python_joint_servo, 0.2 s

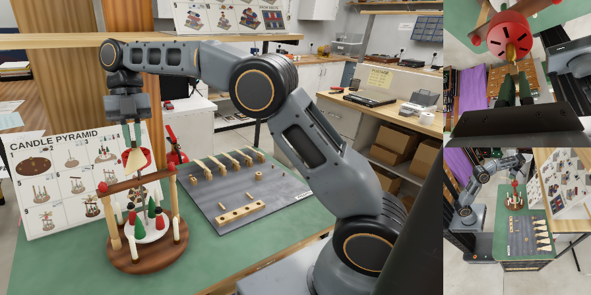R joints -33 38 56 17 104 -136, 449 320 358, -41 7 -91, -16 -99 0, 11. Torso joints 586. Base. Camera -103 389 622, 78 -42 -47, -47 -88 2
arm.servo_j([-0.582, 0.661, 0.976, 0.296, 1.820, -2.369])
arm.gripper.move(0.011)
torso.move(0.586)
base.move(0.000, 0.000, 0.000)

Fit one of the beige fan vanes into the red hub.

arm.servo_j([-0.582, 0.654, 1.003, 0.295, 1.795, -2.377])
arm.gripper.move(0.000)
